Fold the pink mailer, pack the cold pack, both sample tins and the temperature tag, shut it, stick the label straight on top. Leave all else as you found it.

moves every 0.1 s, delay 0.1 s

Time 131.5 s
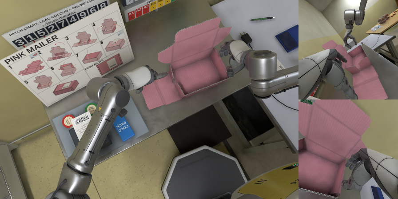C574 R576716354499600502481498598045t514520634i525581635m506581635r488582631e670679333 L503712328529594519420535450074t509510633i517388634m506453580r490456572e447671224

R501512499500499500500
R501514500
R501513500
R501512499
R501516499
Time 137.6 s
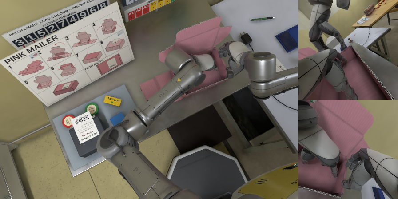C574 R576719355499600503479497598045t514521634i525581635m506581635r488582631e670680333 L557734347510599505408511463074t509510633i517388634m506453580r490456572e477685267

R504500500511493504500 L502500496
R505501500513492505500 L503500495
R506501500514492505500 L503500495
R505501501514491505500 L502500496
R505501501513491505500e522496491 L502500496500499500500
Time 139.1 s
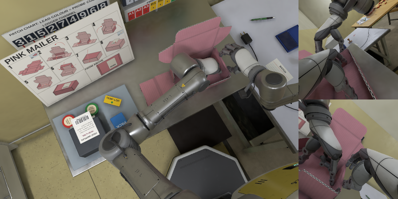C574 R578722357481591537460459582044t514521634i525581635m506581635r488582631e686681324 L561735344509599505408511462073t509510633i517389635m506453580r490456572e479688265

L505499501
Li500495498
Li499493498
Li499492497
Li499491497
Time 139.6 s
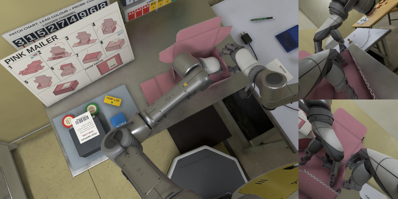C574 R578722357481591537460459581045t514520634i525581635m506581635r488582631e686681324 L563734345510599505408511462071t509510633i517393636m506453580r490456572e480688266

L499504498i500490497
L498507498i500490496
L500506499i500490496
L504502501
L507500502
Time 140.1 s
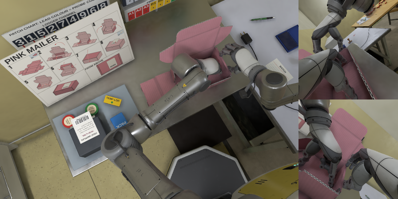C574 R578722357481591537459459581045t514520634i525581635m506581635r488582631e686680324 L562736345510599505408511462073t509510633i516390635m506453580r490456572e480689265

R499499498500500501500 L507499502i500490496
Rt500501499 L506499501i499487495
Li499485494
Li499483494
Li499482493
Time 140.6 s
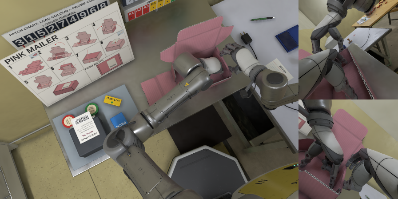C574 R579722357481591537459458581046t513519634i525581635m506581635r488582631e687680323 L564736345510599505408511462071t509510633i517394636m506453580r490456572e481689267

Li499481493
Rt500502500 Li499481492
Rt500503500 Li499480492
hold
Li499480491
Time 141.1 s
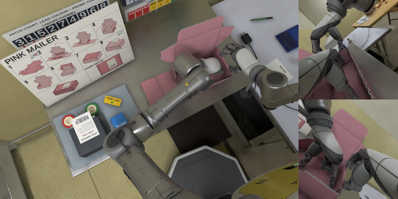C574 R579722357481591537459458581046t513519634i525581635m506581635r488582631e687680323 L564737345509599505408511462072t509510633i517392635m506453580r490456572e481689267

Li499479491
Rt501504500
Li499479490
hold
Rt501504500 Li499478490
Li500478489
R496500497500502501500
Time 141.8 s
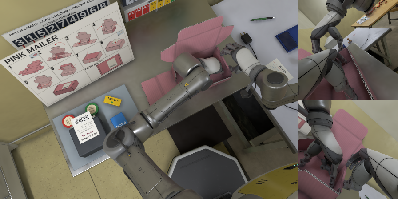C574 R579722357481591537459458581045t514520634i525581635m506581635r488582631e687680324 L563737345509599505408510462072t509510633i516390635m506453580r490456572e481689267

R497501497500506501500 Li500477489
R497503497500509501500
R496507497
R496511497 Li500477488
R495514497
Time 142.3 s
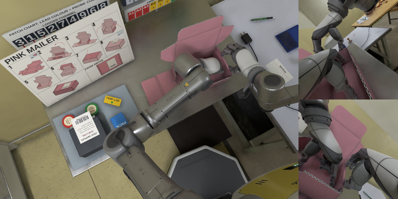C574 R580724358484591539465458584043t514522634i525581635m506581635r488582631e685683322 L563737345509600505408510462073t509510633i516390635m506453580r490456572e481689267

R495514498e494506498
R495513498t500498501 Li501477488
Rt499496501 Li502476488
Rt499495501
Rt499494501i500497501 Li503476488
